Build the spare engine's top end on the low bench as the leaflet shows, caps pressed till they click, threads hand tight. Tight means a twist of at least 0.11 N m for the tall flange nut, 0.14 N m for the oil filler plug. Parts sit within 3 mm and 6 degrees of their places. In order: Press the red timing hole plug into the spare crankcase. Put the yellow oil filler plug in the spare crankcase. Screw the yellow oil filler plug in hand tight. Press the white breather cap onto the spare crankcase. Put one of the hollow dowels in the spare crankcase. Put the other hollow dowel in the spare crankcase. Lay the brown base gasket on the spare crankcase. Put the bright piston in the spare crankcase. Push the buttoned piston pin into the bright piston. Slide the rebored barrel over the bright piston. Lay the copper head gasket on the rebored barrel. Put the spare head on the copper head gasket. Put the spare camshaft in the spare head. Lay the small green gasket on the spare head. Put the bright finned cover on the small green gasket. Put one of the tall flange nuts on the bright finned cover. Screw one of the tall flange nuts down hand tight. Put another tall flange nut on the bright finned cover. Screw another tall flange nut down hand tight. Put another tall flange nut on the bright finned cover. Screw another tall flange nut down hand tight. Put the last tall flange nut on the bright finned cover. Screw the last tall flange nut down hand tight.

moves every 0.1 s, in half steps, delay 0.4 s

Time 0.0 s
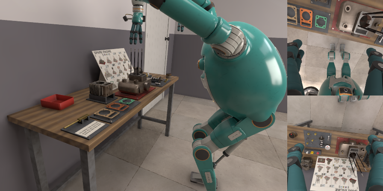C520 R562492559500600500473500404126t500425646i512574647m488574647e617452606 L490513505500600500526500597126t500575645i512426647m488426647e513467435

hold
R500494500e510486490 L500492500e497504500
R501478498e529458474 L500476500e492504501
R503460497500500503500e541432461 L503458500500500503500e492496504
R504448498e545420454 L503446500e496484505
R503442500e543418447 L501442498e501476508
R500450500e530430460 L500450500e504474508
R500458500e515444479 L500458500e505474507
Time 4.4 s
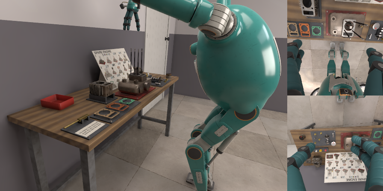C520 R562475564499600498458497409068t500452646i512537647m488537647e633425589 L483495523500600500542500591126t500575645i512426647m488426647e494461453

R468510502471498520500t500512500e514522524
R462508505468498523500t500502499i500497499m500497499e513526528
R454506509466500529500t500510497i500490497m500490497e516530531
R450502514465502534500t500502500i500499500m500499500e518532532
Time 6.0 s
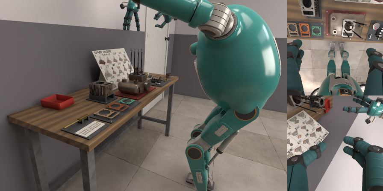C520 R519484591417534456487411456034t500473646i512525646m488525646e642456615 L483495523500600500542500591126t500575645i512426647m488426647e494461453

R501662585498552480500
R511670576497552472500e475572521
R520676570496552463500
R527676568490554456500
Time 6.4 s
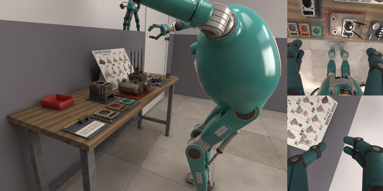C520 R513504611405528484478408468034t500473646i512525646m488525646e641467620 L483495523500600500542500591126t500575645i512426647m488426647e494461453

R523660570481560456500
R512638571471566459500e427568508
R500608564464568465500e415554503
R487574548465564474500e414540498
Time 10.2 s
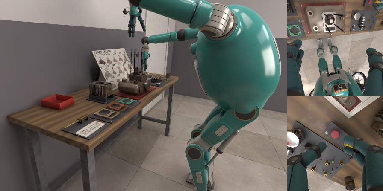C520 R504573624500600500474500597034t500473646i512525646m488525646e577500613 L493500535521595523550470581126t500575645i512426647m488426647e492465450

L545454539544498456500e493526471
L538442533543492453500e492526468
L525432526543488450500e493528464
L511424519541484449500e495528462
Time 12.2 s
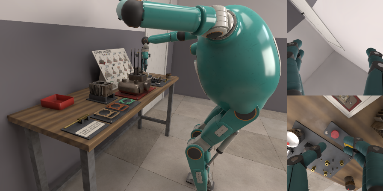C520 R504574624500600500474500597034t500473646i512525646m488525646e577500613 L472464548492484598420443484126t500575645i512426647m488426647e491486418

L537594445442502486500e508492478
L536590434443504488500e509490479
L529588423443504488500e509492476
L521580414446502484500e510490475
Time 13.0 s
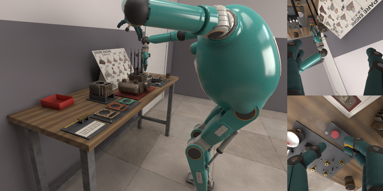C520 R504573624500600500474500597034t500473646i512525646m488525646e577500613 L479503527483558579409460511126t500575645i512426647m488426647e494484408

L488538397459482485500e512492479
L485528401462480487500e513492477
L487522405464478487500
L488516413468478489500
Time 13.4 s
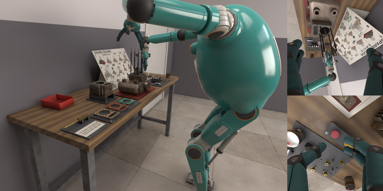C520 R505574624500600500474500597034t500473646i512525646m488525646e577501613 L481519502490587549404479518126t500575645i512426647m488426647e498482400

L490512423472480490500
L494508431475482493500
L498504442479484494500
L498502452484488495500
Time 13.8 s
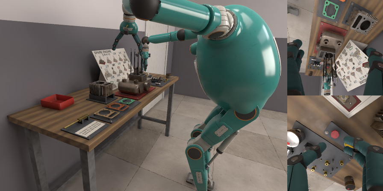C520 R504573624500600500474500597034t500473646i512525646m488525646e577500613 L478524480494597523401493507126t500575645i512426647m488426647e501480395

L498502465488490496500
L499502476490494497500
L500500487
hold
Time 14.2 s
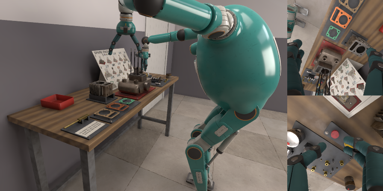C520 R504574624500600500474500597034t500473646i512525646m488525646e577500613 L478526466498600506400498496126t500575645i512426647m488426647e503478392

hold
R500504500500494500500 L500500500
R498522499500460500500 L500500500500498500500
R497542497500428500500
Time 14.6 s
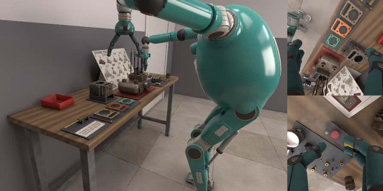C520 R504574624500600500474500597034t500473646i512525646m488525646e577500613 L477526461500600500400500492126t500575645i512426647m488426647e503477392

R497550497500426500500
R496546499500446500500
R498542499500470500500
R498536499
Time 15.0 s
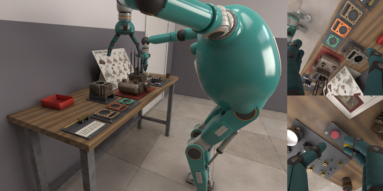C520 R504575624500600500463500593034t500473646i512525646m488525646e577501613 L478526461500600500400500492126t500575645i512426647m488426647e503477392

R500522500
R500508500
hold
hold
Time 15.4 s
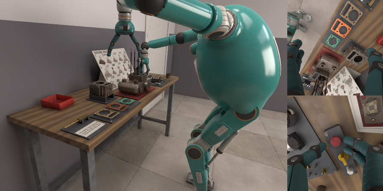C520 R504585624501600500429501570034t500473646i512525646m488525646e574507610 L478526461500600500400500491126t500575645i512426647m488426647e503477392

Rt500505500i500496501m500496501
hold
Rt500505500i500496500m500496500
Rt500505500i500494500m500494500
Rt500505500i500494500m500494500
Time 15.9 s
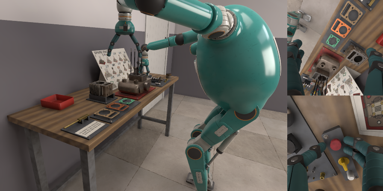C520 R504588623500600500428500570033t500474646i512524646m488524646e574509609 L478526461500600500400500491126t500575645i512426647m488426647e503477392

Rt500505500
Rt500505500i500494500m500494500
Rt500501500i500494500m500499500
Rt500503499i500497499m500497499
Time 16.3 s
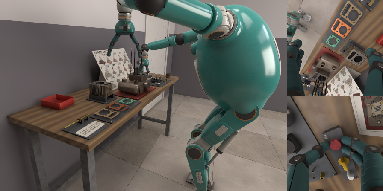C520 R504588623500600500428500570020t500481646i512518647m488518647e574509609 L478526461500600500400500491126t500575645i512426647m488426647e503477392

Rt500510496i500494497m500492497
Rt500516493i500490495m500488495
Rt500513495i500492497m500491497
Ri500491496m500490496
Ri500491497
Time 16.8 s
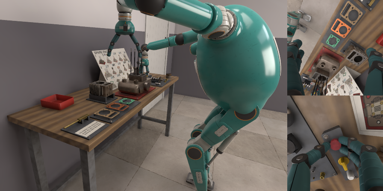C520 R504588623500600500428500570016t500482646i512515647m488516647e574509609 L478526461500600500400500491126t500575645i512426647m488426647e503477392

Rt500513495
Ri500490497
hold
R501480496t500514494i500490496m500489496
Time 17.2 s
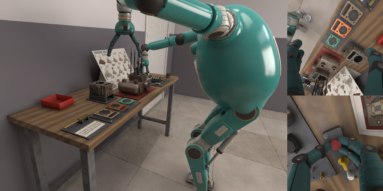C520 R504588624500600500428500570014t500484645i512515647m488515647e574509609 L478526461500600500400500491126t500575645i512426647m488426647e503477392

R503444490i500489496
R509426463500496500500e524452527
R518438420500488500500
R528456386498484499500t500515494m500488496
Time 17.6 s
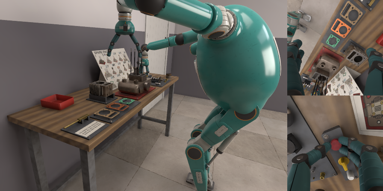C520 R504588623500600500428500570014t500484645i512515647m488515647e574509609 L478526461500600500400500491126t500575645i512426647m488426647e503477392

R529466375498482499500t500516493i500487495m500487495
R529470372500482500500
R529472372500484500500
R530474370498484499500e482490491
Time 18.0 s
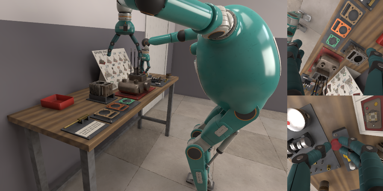C520 R507575611500600500424500566014t500484645i512515647m488515647e580500615 L478526461500600500400500491126t500575645i512426647m488426647e503477392

R530474370498482499500e471490485
R528474373498482499500
R525476374500482497500
R512476371498484499500
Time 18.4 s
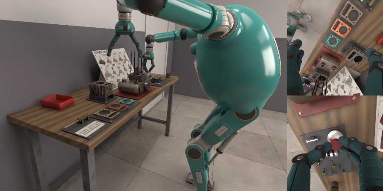C520 R512569588500600501418499557014t500484645i512515647m488515647e581498616 L478526461500600500400500491126t500575645i512426647m488426647e503477392

R495484370498488499500
R473490371498492499500e415506421
R456496377498494499500e415502408
R434502390500494500500
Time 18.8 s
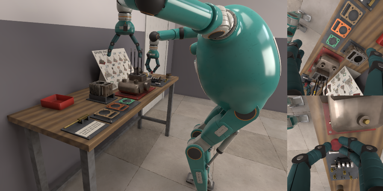C520 R519563557500600501410499544014t500484645i512515647m488515647e569498608 L478526461500600500400500491126t500575645i512426647m488426647e503477392

R414508410500494500500
R405514439499492502500
R409516473499492502500
R431514496499494502500
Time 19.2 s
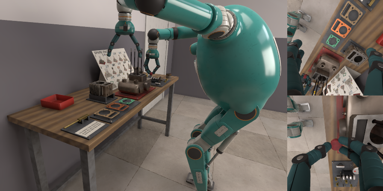C520 R512561530501600501408500539014t500484645i512515647m488515647e552499589 L477526461500600500400500491126t500575645i512426647m488426647e503478392

R466508504
hold
hold
hold
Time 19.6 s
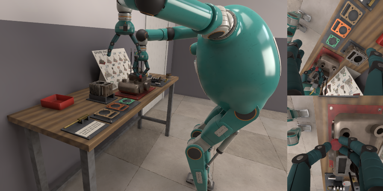C520 R495563519501600501406501534014t500484645i512515647m488515647e544500575 L477526461500600500400500491126t500575645i512426647m488426647e503478392

R499500502
hold
R497504500
R497508500
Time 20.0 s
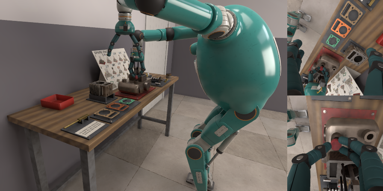C520 R491564519500600500406500533014t500484645i512515647m488515647e543501572 L478526461500600500400500491126t500575645i512426647m488426647e503478392

R497512500
R497512500
R500512500
R500512500
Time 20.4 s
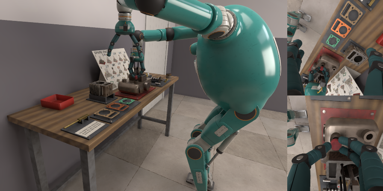C520 R491565520500600500406500533014t500484645i512515647m488515647e543501572 L478526461500600500400500491126t500575645i512426647m488426647e503478392

R500514500
R500516500
R500520500
R500524500
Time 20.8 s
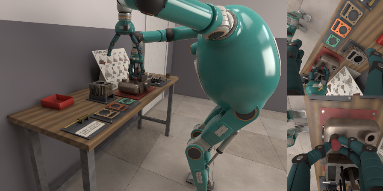C520 R491567520500600500406500533014t500484645i512514647m488515647e543502572 L478526461500600500400500491126t500575645i512426647m488426647e503477392

R502524501
R500518500
R500500500
hold
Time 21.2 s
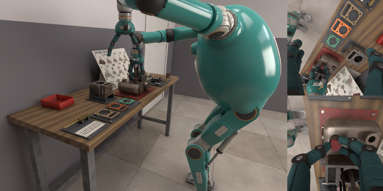C520 R491569519500600500406500533013t500484645i512514646m488515646e544503571 L478526461500600500400500491126t500575645i512426647m488426647e503477392

hold
R498502499
hold
hold
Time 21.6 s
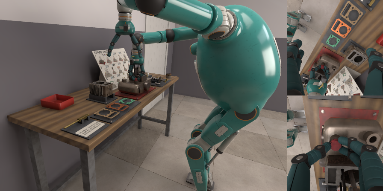C520 R491569520500600500406500533014t500484645i512514646m488515646e544503572 L478526461500600500400500491126t500575645i512426647m488426647e503478392

R500498500500498500500t500510496i500493497m500492497
R500494500t500502500i500499500m500499500
R498490499t500499500i500501500m500501500
R503484500500502500500t500498500i500502500m500502500
R523464500t500497499i500503499m500503499
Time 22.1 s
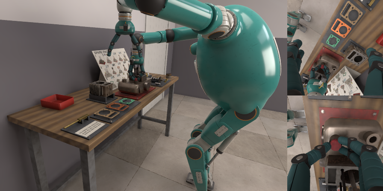C520 R491569520500600500406500533014t500483645i512514646m488515646e544503572 L478526461500600500400500491126t500575645i512426647m488426647e503478392

R547454505500504500500t500496500i500506500m500505500 L500502500
R577464519500508500500i500506500m500505500
R599486539500514500500t500498500
R593498570501514498500e557498595
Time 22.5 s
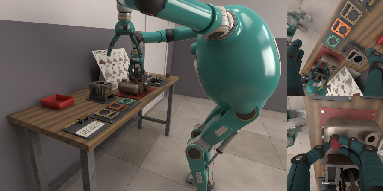C520 R491567519500600500406500533017t500482645i512515647m488516647e544502572 L477526461500600500400500491126t500575645i512426647m488426647e503477392

R574502596500514497500t500499500e567494598
R553504612500514497500e577494593
R540508619500514497500e581494584
R522510623500516500500e579490571
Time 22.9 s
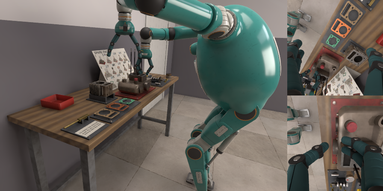C520 R506560524499600501408499538026t500478645i512521646m488521646e549500585 L477526461500600500400500491126t500575645i512426647m488426647e503478392

R508518624501518498500
R494520621501518498500
R488522624500518500500
R485522624500518500500
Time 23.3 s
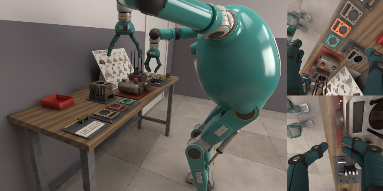C520 R519561550500600500413500549027t500477645i512522646m488522646e569498608 L477526461500600500400500491126t500575645i512426647m488426647e503477392

R485522624500518500500
R486522622500518500500
R485522624502518501500e521498509
R485522624502516501500e509498505
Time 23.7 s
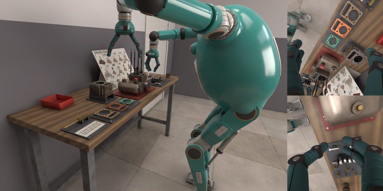C520 R518565576500600500420500560027t500477645i512522646m488522646e581498616 L477526461500600500400500491126t500575645i512426647m488426647e503478392

R484522621502516501500
R486524620503518500500
R484520615502518501500
R488518598502514501500
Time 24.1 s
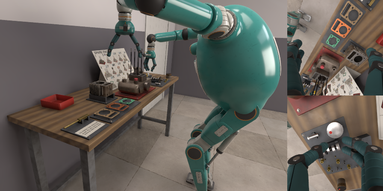C520 R514570602500600500429500570027t500477645i512522646m488522646e586498618 L478526461500600500400500491126t500575645i512426647m488426647e503477392

R491514578502510501500
R493508543502506501500
hold
hold
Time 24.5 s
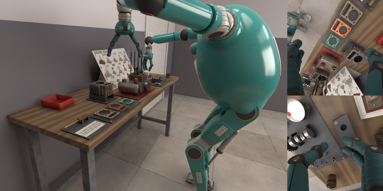C520 R511574628501600500438501579027t500477645i512522646m488522646e582501616 L477526461500600500400500491126t500575645i512426647m488426647e503478392

R500498500
R500502500501494498500t500504500i500496500m500496500
R497516500501464498500t500502500i500498500m500498500
R496530502500434500500t500507498i500494499m500495499
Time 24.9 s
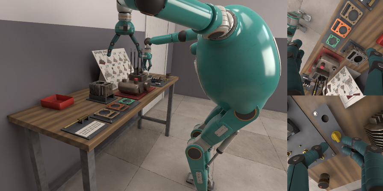C520 R510576636500600500441500581027t500477645i512522646m488522646e580502615 L477526461500600500400500491126t500575645i512426647m488426647e503478392

R496536502500430500500t500501500i500499500m500499500 L500500500
R496536502500444500500t500507498i500495499m500495499
R497534500500466500500t500500501i500499501m500499501
R500532500t500503499i500497499m500497499
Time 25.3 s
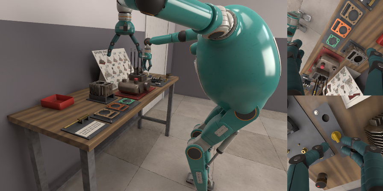C520 R510577636501600501433500574023t500480645i512520646m488520646e579503614 L478526461500600500400500491126t500575645i512426647m488426647e503478392

R500520500t500497502i500501501m500501501e494502495
Rt500498501
hold
hold
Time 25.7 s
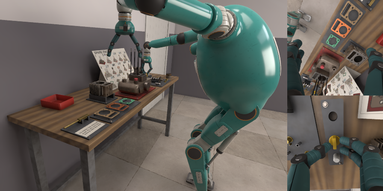C520 R509585636501600500409501541015t500484644i512516646m488516646e577508611 L478526461500600500400500491126t500575645i512426647m488426647e503478392

Rt500504500i500495500m500496500
Rt500505500m500495500
Rt500505500i500494500m500494500
Rt500505500i500494500m500494500
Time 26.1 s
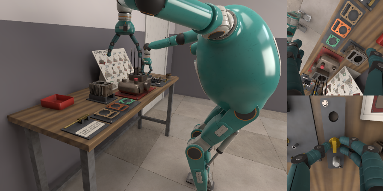C520 R509587636501600500409500541018t500482645i512517647m488517647e576508611 L478526461500600500400500491126t500575645i512426647m488426647e503477392

Rt500505500i500494500m500494500
Rt500503500i500494500m500494500
Rt500503498i500497498m500497498
Rt500508496i500494497m500494497
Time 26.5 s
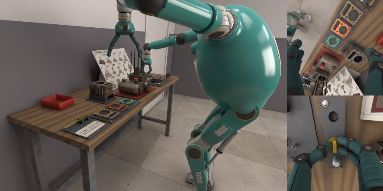C520 R509587636501600500409500541007t500487645i512511647m488512647e576508611 L478526461500600500400500491126t500575645i512426647m488426647e503477392

Rt500513493i500491495m500491495
Rt500513494
Ri500490496m500490496
hold
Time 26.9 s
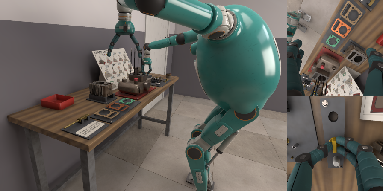C520 R509587636501600500409500541004t500488646i512509647m488510647e576508611 L478526461500600500400500491126t500575645i512426647m488426647e503477392

hold
R501462496
R503426484500498500500
R507422447500486500500e540468530
R515444404500472500500e543482527
R516458382500464500500
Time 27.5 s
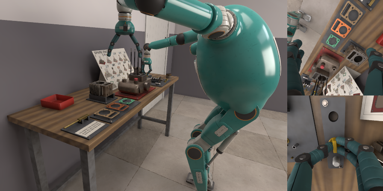C520 R509587636501600500409501541003t500489645i512509647m488509647e577506612 L477526461500600500400500491126t500575645i512426647m488426647e503478392

R516466375498462499500
R519474371500462497500
R517474370498462499500
R517472370498464499500
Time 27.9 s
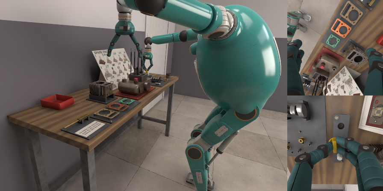C520 R511572622500600501404499528003t500489645i512509647m488509647e586500618 L478526461500600500400500491126t500575645i512426647m488426647e503477392

R517474370498464499500e472492487
R517474370498462499500e463492483
R518474373498462499500e455496476
R513474372498464499500
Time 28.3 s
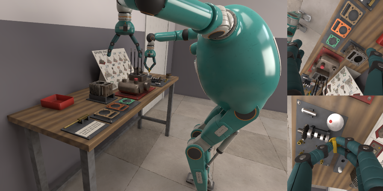C520 R515566595500600501400500500003t500489645i512509647m488509647e585499618 L477526461500600500400500491126t500575645i512426647m488426647e503477392

R508474373498462499500
R495480370498454499500
R478484372498444499500
R461490376498436499500
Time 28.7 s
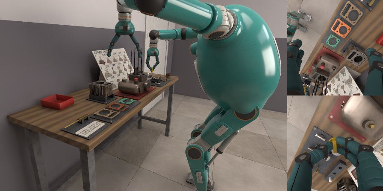C520 R519561571500600501403500476003t500489645i512509647m488509647e579498615 L478526461500600500400500491126t500575645i512426647m488426647e503478392

R446494382500434500500
R433496389500430500500e424488397
R423496402499428502500
R400498432499432502500
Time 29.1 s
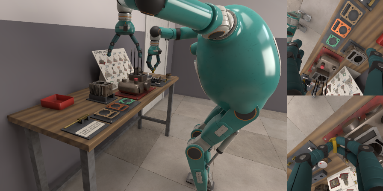C520 R517556540500600501420501440003t500489645i512509647m488509647e558499597 L478526461500600500400500491126t500575645i512426647m488426647e503477392

R383502467499438502500
R384512504499446502500
R394522530500452503500
R413528548499460504500
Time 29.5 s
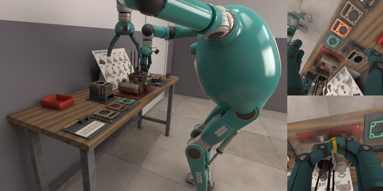C520 R504555519501600501455501411003t500489645i512509647m488509647e546498580 L478526461500600500400500491126t500575645i512426647m488426647e503478392

R433532554500468503500
R458526543500480503500
hold
R497502507
